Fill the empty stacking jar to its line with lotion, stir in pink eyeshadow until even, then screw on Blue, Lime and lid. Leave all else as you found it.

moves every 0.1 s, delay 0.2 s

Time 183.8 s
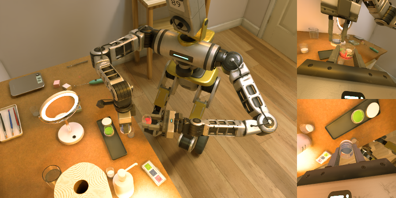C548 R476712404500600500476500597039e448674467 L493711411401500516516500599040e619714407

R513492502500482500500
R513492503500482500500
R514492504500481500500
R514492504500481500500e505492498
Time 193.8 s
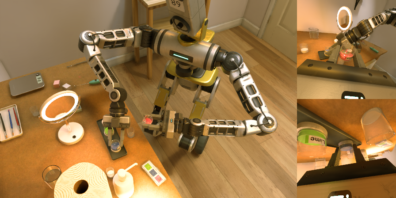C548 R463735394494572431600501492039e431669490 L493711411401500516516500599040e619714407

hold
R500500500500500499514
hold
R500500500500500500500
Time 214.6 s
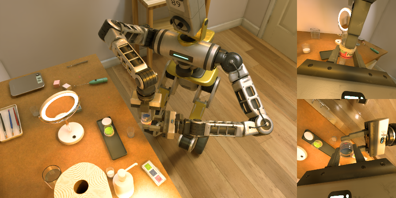C548 R497704409500600500593500464039e463642472 L494711409401500515515500599040e619721410

R500500499499555500500 L500499501
R499500499500552500500e513488504
R501500499500534500500
R500500499
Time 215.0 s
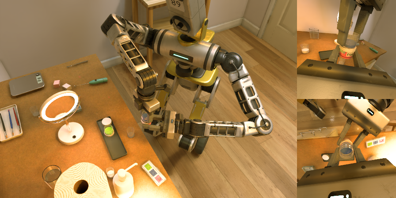C548 R496704409500600500540500408039e467637474 L494710410401500517517500599040e618722411

hold
hold
hold
hold
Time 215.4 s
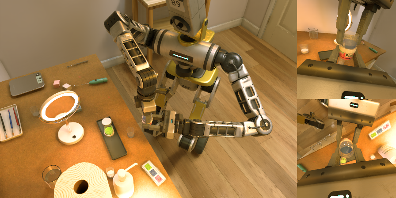C548 R497704409499600500523500403039e468637474 L493710410401500517517499599040e618721411

hold
hold
L500500498499497500516
hold
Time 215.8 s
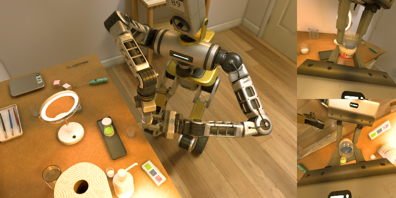C548 R497704409499600500523500403039e468637474 L493710410401500517517500599040e618721411

R500500500500501500500 L501501498
hold
R500500500500493500500 L500501499
R500500500500473500500 L500503499
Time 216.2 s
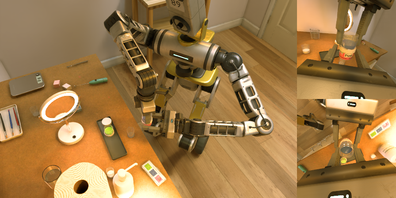C548 R497704409500600500520500402039e468637474 L494710409401500515515500599056e619720410

R500500501500455500500 L500504500
R500500500500447500500
R500500500500446500500
R500500500500447500500
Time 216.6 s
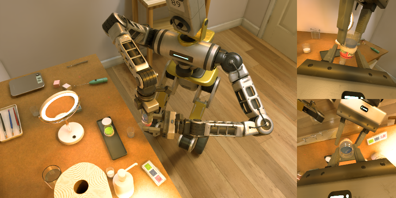C548 R497704409500600500570500429039e464640473 L494711409401500514514500599056e619721411

R500503500500454500500
R500513500500473500500
R500520500e497506497
R500521500e499505497
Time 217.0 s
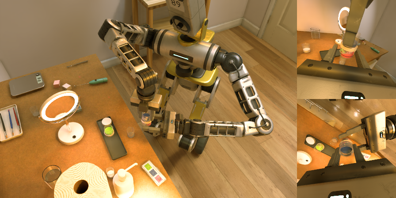C548 R497705409500600499598500483039e460646471 L494711409401500514514500599056e619721411

R500518500e499505497
R500510500
hold
hold
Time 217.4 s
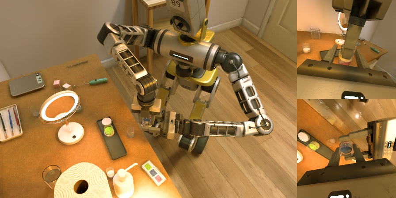C548 R497713409500600500599500485039e460647470 L493711409401500514514500599056e619721411

L500500500500500500460
L500500500500500500460
R500500501 L500500498500500500490
L500500498500500500490
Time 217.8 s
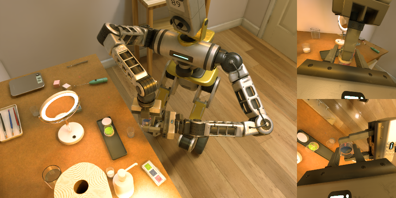C548 R497713409500600499599500485039e460647470 L493711410401500515515500599040e619721411

L500500498500500500490
hold
hold
hold
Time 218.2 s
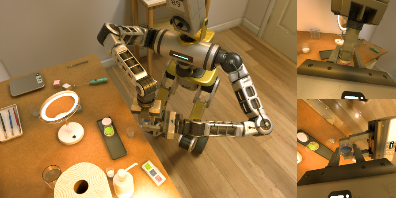C548 R497713409500600499599500485039e460647470 L493711410401500515515500599040e619721411

hold
hold
R500500501501499500515
hold
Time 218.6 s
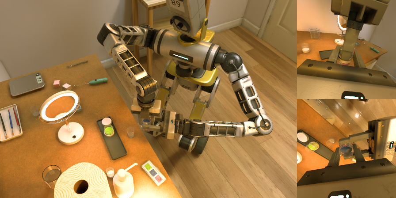C548 R497713409500600499599500485039e460647470 L493711410401500515515500599040e619721411

hold
hold
R500497500 L500500500
R500491500
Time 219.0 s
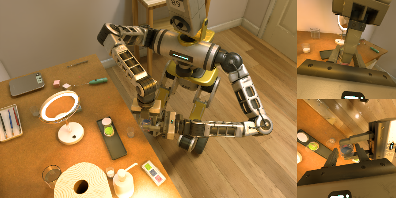C548 R497713409500600500599500486054e460647470 L493711409401500515515500599040e619721411

R500482500
R500471500
R498468500500498500500
R491482500500492500500
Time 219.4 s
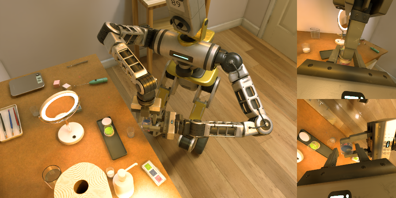C548 R497708409500600500599500486054e461645471 L493712409401500515515500599040e619721411

R485500500500487500500
R481510501500484500500
R481514502500483500500
R480514501500482500500
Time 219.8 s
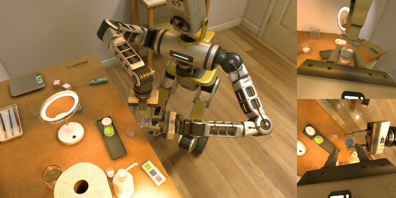C548 R491703409500600500600500503054e457646473 L493712409401500515515500599040e619721411

R480514501500482500500
R480514502500483500500
R479515503500483501500
R479516503501482501500
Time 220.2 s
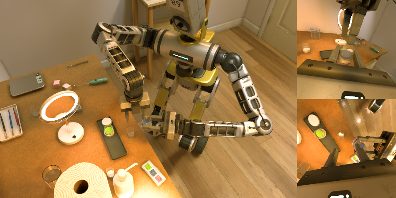C548 R484708409501600499596499527054e451650475 L493712410401500515515500599040e619721411

R479516503501482501500
R480513502500482500500
R480512503500483500500e490507507
R480512503500483500500e490506508
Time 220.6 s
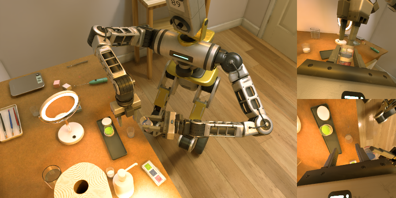C548 R474714411500600500586500551054e445655477 L494711409401500515515500599040e619721411

R480512503500482500500
R479512503500482500500
R479512503500483500500
R479512503500483500500
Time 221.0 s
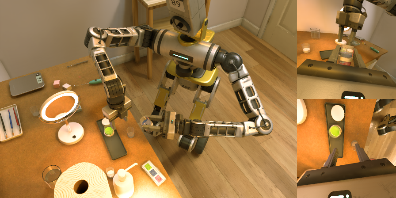C548 R465720412501600500569499573054e441659480 L494711409401500515515500599040e619721411

R480510503499483501500
R482508503500485501500
R487506502500489500500
R493504501
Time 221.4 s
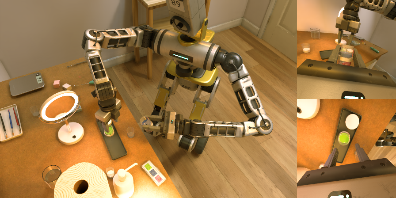C548 R456725414500600500546500589054e437663483 L494711409401500515515500599040e619721411

R498501500500499500500
hold
hold
hold
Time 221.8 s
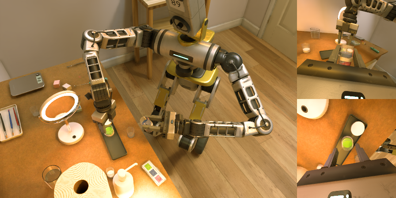C548 R454726414500600500542500591054e436664483 L494711409401500515515500599040e619721411

hold
hold
L500503497500496503500
L500505493501491506500
